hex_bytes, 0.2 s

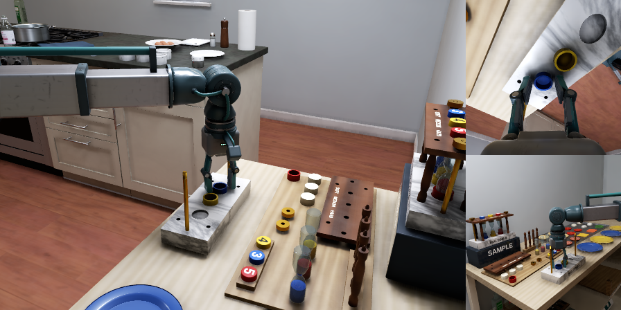R -23 434 758, 0 100 2, -94 0 -35, 42. Base. Camera 488, 1 43 90, 100 -1 0

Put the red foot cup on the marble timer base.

7F57EE7208008007E48FF800800800
